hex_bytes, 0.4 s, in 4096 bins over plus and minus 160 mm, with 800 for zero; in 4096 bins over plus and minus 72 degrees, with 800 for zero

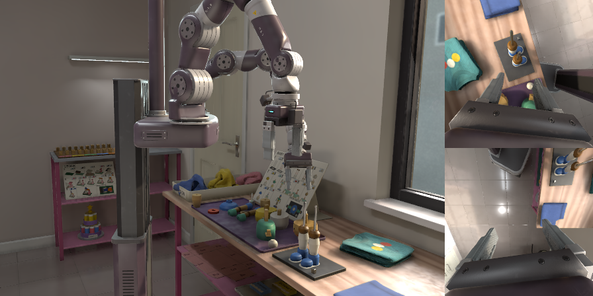R 158 165 1010, 0 100 0, 78 0 63, 94. L 281 353 1408, 1 92 -38, -100 1 -1, 61. Base. Camera 606, 0 15 99, 100 -1 0

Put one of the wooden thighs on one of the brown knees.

8038077FF80080080000020A8C170A7FB76382F535800800800
